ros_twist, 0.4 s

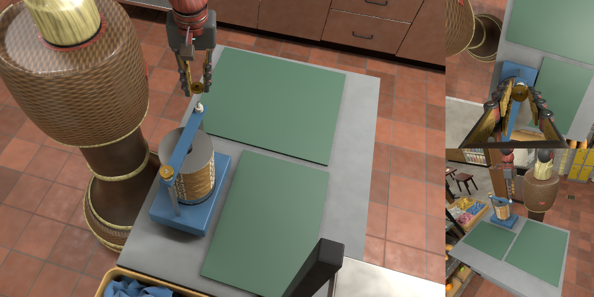R 347 -283 349, 0 0 -100, 99 -14 0, 28. Base. Camera 329 -854 959, 7 54 -84, 99 -14 0

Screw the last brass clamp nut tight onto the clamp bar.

twist: {linear: {x: 0.000, y: -0.022, z: -0.047}, angular: {x: 0.00, y: 0.00, z: 0.00}}
gripper: {position: 0.000}
cmd_vel: {linear: {x: 0.000, y: 0.000}, angular: {z: 0.000}}
